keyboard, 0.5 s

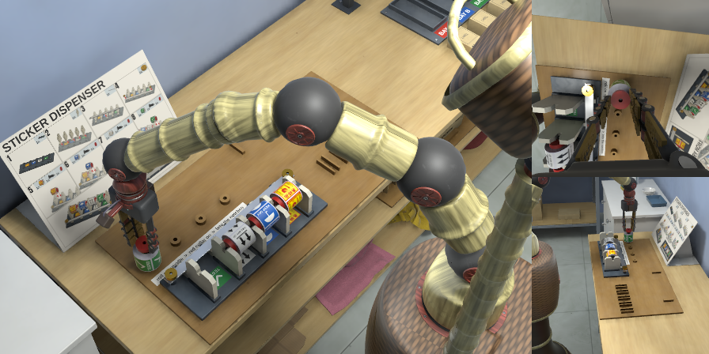R -276 1380 907, 0 100 0, -82 0 57, 37. Base. Camera 1492, 0 79 62, 100 1 0

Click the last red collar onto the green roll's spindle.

> f12 x9
